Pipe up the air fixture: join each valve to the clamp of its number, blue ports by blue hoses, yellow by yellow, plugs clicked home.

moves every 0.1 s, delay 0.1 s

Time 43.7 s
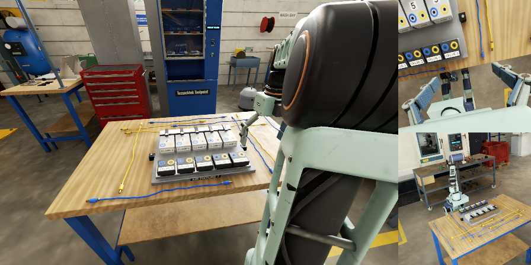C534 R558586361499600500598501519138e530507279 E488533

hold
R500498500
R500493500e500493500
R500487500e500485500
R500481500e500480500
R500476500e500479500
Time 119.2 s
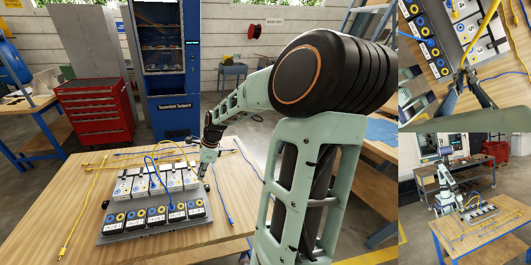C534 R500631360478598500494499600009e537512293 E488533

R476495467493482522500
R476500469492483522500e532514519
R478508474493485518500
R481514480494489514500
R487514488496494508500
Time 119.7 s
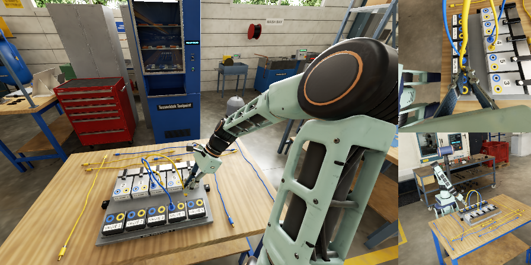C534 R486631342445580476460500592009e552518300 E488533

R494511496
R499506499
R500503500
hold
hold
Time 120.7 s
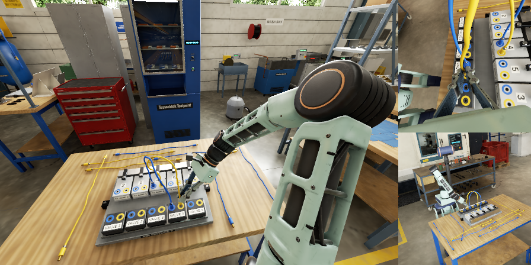C534 R483638340442577472457500590009e554522305 E488533

R500504500
R500504500
R500505500
R500505500
R500503500
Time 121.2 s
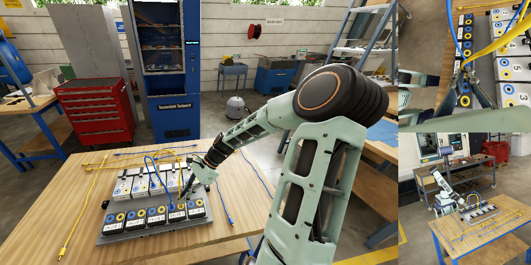C534 R484641340442577473457500590009e555524307 E488533

hold
hold
hold
R500504500
R500507500
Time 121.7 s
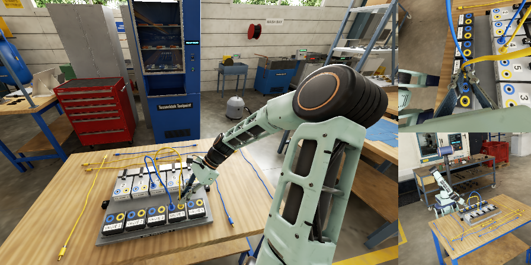C534 R484641340442577473457500590009e555524308 E488533

R500508500
R500509500
R500509500
R499510500
R499510500
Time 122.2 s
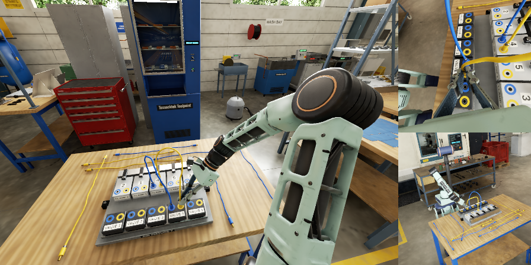C534 R483643340441576472457500590008e556526310 E488533

hold
hold
R499507500
R499503500
R499501500
R499499500
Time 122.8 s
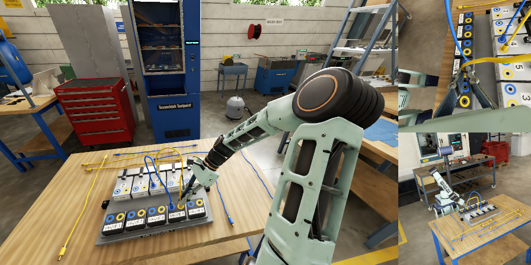C534 R484642340442577472457500590009e556525309 E488533

hold
hold
R499499500500500501512
R499500500
hold
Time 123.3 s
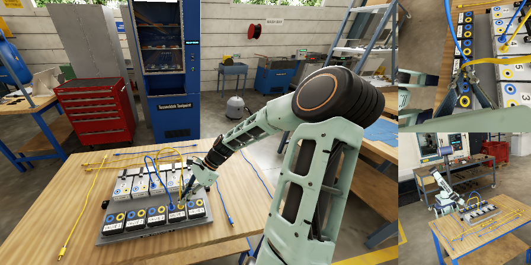C534 R483642340442577473457500590011e556525308 E488533

R500501500500500500500
hold
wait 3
R506494503
R513487506
R523477511501501499500
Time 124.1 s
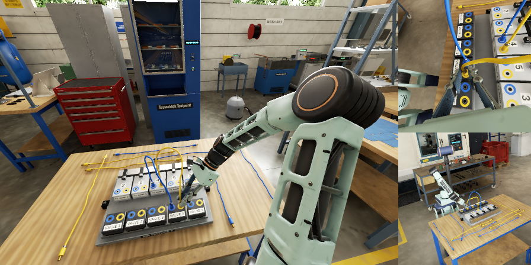C534 R485641341442577473457500590021e556524307 E488533

R531471515501503497500
R536477514503510492500
R537488513505518486523
R534495510505521482500
R532500509503521482500
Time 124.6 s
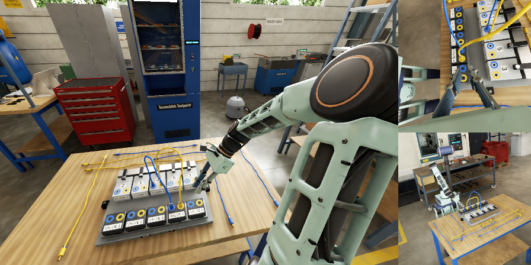C534 R501631347449585485472500596021e551515292 E488533

R534504509502522481500
R536505509501522481500
R539506509499522481500
R543507509497521481500
R550508509496521481500
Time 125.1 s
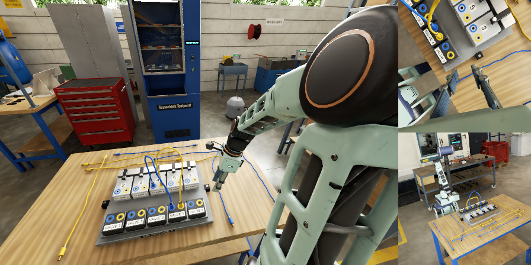C534 R523633352483598502517501599044e538509283 E488533

R554509508495521481500
R556510506493521482500
R556510506491522482500
R552510505490522483500
R548510503489522483500
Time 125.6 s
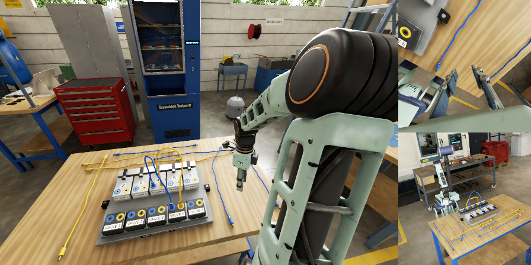C534 R549637356512599492551501586044e540513293 E488533

R542509502487521485500
R538509502486521486500
R535510502486522487500
R532511501485522488500
R530512500484521490500
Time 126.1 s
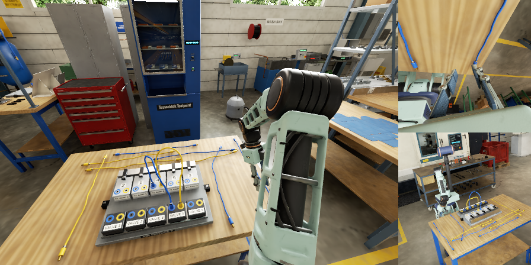C534 R574642357527586456584501553044e546532321 E488533

R528514500484521492500
R525517499485519494500
R522520499486517495500
R514518499491511497500
R507514499496505499500
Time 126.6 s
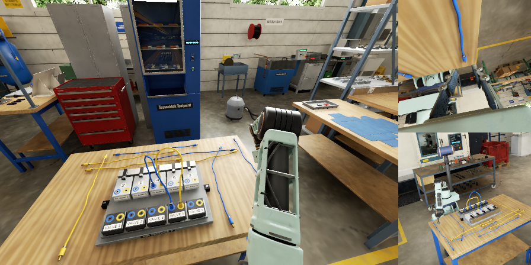C534 R586650357516567428598501522044e553556337 E488533

R502507499
R500503500
hold
R500500501
hold
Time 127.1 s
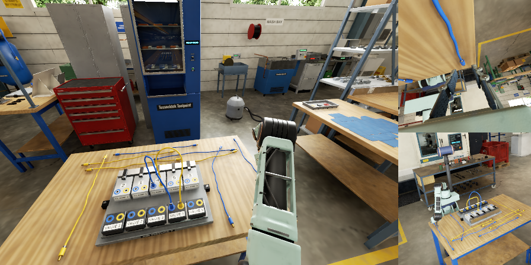C534 R588654357513564425598500517044e555562339 E488533

hold
hold
R499507499500500500492
R498513499500500500482
R498517499e503509503
R499517499500499500500e503510503
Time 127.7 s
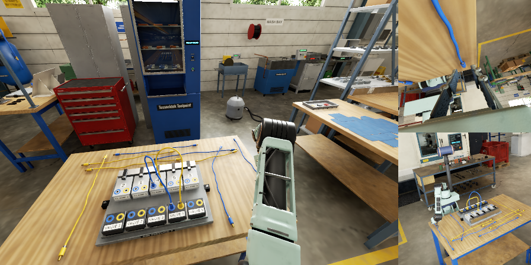C534 R588657357513564425598500517027e556565340 E488533

R500513499e502508503
R499509500500500500485
hold
R501502499
R503502497
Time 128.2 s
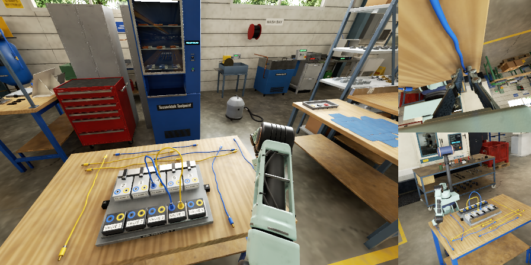C534 R587662357513564424598501518011e556567341 E488533

R503502494
hold
hold
R501502498500500499489
hold
